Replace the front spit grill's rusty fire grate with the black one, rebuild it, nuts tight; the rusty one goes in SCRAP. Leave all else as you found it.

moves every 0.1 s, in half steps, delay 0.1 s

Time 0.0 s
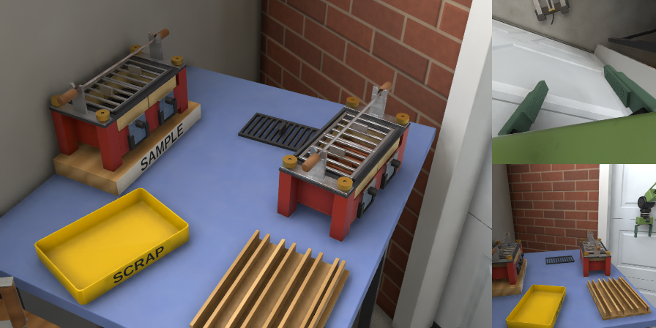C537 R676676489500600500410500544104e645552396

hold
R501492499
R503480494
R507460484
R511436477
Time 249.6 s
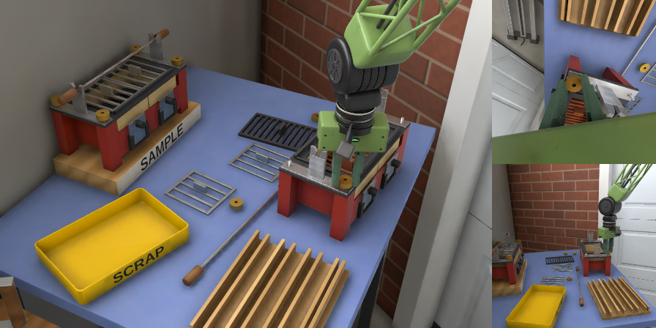C537 R547672456500600500400500496024e569521383

R500500500500420500500
R500500500500418500500
R500500500500418500500
R500500500500420500500
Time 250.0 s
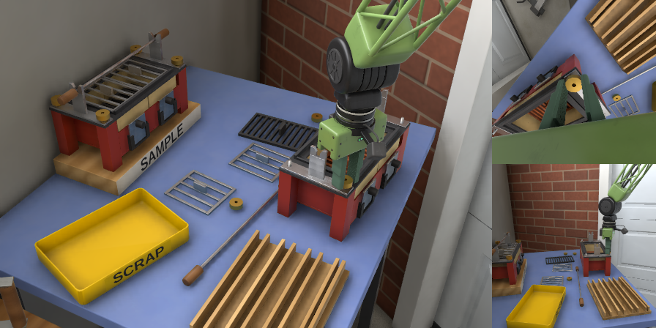C537 R547672456500600500421500438024e569521383

R500500500500420500500
R500500500500420500500
R500500500500420500500
R500500500500420500500
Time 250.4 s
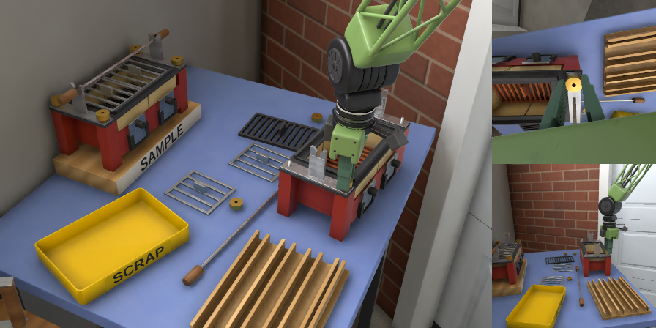C537 R547672456500600500464500407024e569521383

R500500500500420500500
R500500500500418500500
R500500500500418500500
R500500500500420500500
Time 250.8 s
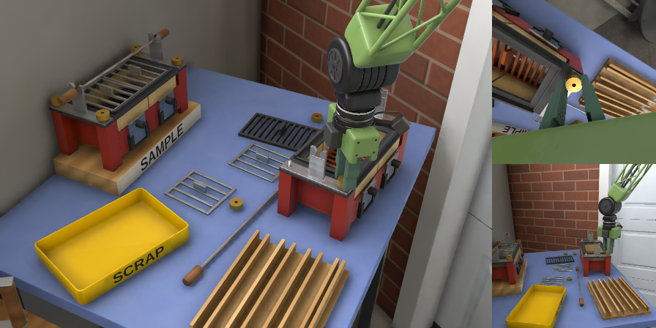C537 R547672456500600500533500406024e569521383

R500500500500420500500
R500500500500420500500
R500500500500420500500
R500500500500420500500
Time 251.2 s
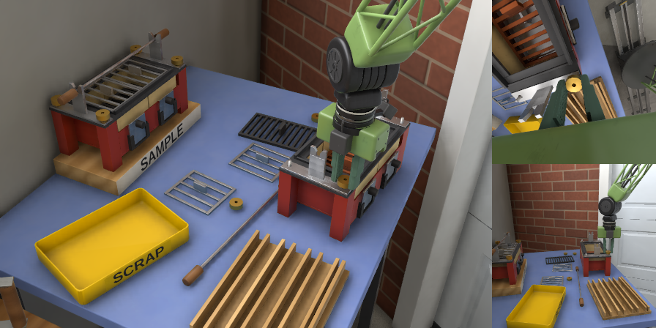C537 R547672456500600500581500442024e569522383

R500500500500418500500
R500500500500418500500
R500500500500432500500
R500500500500464500500
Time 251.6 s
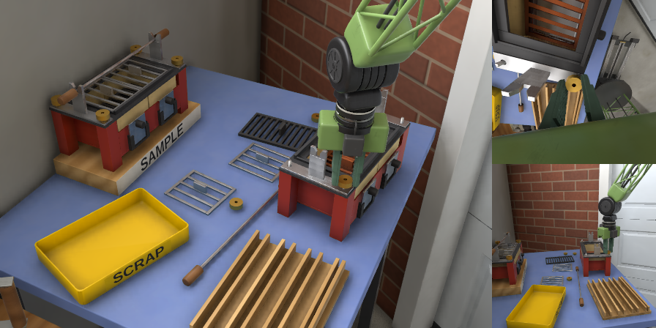C537 R547672456500600500600500492024e569522383

hold
hold
R500500500500500500510
R500500500500500500509
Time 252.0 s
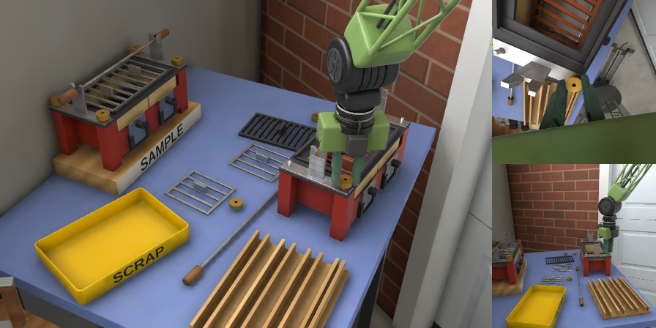C537 R547672456500600500600500508024e569521383

hold
hold
R500500500500504500500
R500500500500528500500
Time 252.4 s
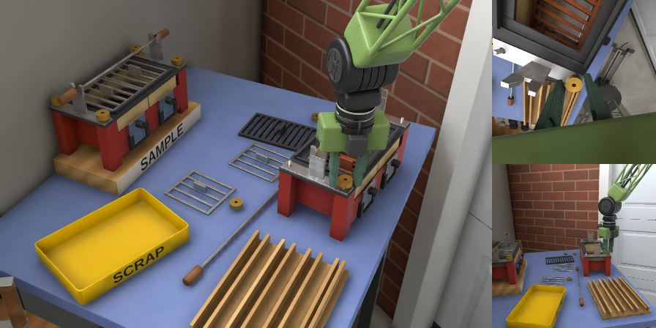C537 R547672456500600500600500508034e569521383

R500500500500558500500
R500500500500574500500
R500500500500578500500
R500500500500578500500
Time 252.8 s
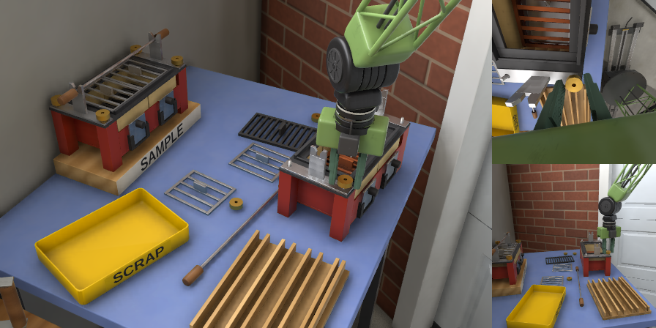C537 R547672456500600500593500464034e569521383

R500500500500580500500
R500500500500580500500
R500500500500578500500
R500500500500578500500
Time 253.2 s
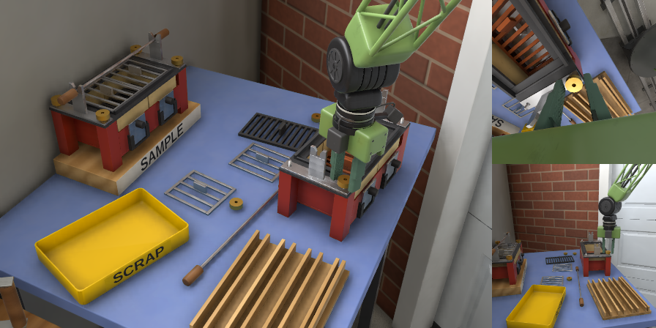C537 R547672456500600500556500417034e569521383

R500500500500578500500
R500500500500578500500
R500500500500566500466
R500500500499536499500
